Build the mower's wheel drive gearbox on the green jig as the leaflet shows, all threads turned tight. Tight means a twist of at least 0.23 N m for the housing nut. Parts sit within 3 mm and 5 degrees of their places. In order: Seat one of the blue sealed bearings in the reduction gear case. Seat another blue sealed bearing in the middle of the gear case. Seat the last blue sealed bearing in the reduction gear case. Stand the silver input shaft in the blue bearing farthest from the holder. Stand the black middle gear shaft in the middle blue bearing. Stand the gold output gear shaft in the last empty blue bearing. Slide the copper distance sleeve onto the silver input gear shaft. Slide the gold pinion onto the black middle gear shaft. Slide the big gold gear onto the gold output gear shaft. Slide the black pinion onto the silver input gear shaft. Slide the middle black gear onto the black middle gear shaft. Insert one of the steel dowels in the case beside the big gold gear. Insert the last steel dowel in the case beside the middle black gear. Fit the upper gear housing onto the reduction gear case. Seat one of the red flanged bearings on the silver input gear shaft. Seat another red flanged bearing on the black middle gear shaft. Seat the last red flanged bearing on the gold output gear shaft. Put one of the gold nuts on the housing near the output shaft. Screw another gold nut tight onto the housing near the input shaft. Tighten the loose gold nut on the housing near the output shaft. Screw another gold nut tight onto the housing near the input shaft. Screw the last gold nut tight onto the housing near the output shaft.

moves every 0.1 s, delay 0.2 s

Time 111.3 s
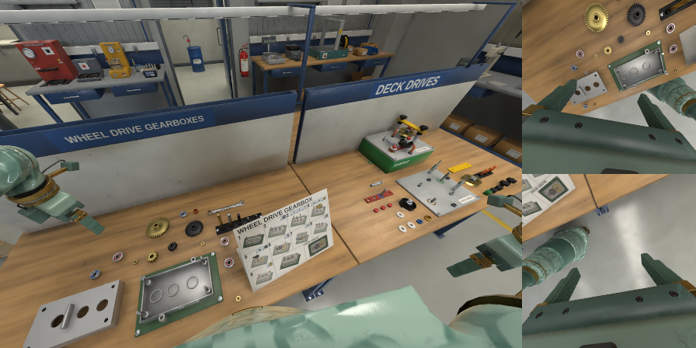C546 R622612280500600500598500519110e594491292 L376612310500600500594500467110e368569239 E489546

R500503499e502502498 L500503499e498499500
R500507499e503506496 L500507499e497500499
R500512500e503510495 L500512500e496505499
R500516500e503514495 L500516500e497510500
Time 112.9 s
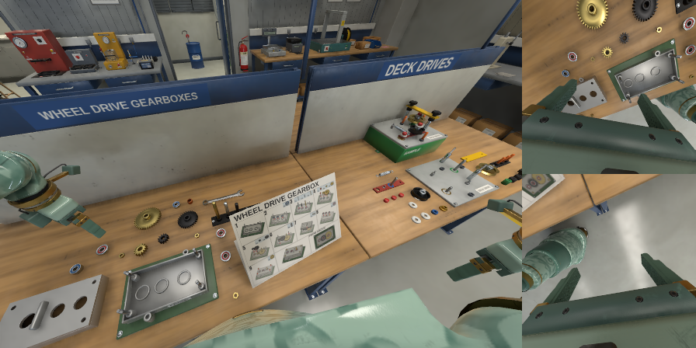C546 R622614278500600500598500519110e601488283 L377614308500600500594500467110e366562237 E489546

R500520499e502520498 L500520499e498519501
R501519499e501519498 L500520499e498518500
R501521500e503520497 L500521499e498519501
R500523500e504522497 L500522500e498520501
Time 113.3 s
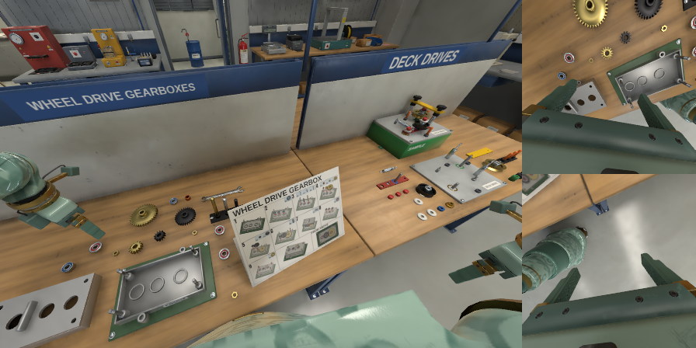C546 R622613277499600500598501519110e602488281 L377614307500600500595500467110e365561236 E489546

R500523500e503522497 L500522500e498520501
R500522500e502521497 L500523500e498521501
R500521500e502521498 L500522500e498520501
R500521499e502520498 L500521500e498519501
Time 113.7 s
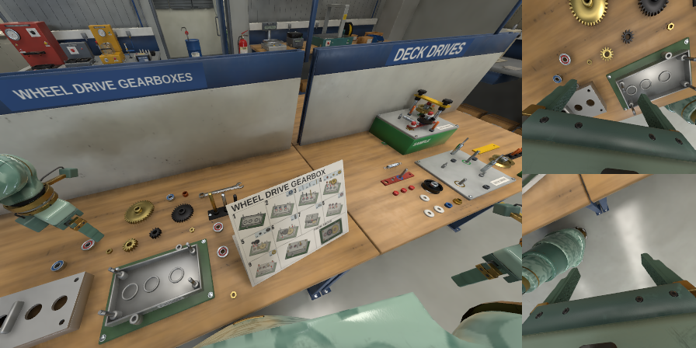C546 R622614276499600500598501519110e603487278 L377614305500600500594500467110e365560235 E489546

R500521499e503521498 L500521500e498519501
R500521500e503521497 L500521499e498519501
R500522500e503521497 L500521499e498519501
R500522500e503521497 L500522500e498520501
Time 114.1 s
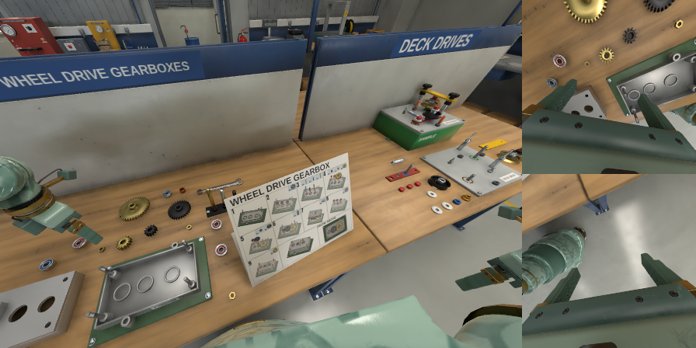C546 R623613274499600500598501519110e605487275 L378614304500600500594500467110e364559233 E489546

R500521499e503521497 L500521500e498519501
R500519499e501519497 L500519500e498518501
R500515500e498516497 L500515499e497516501
R500511500e497512497 L500510499e498512501
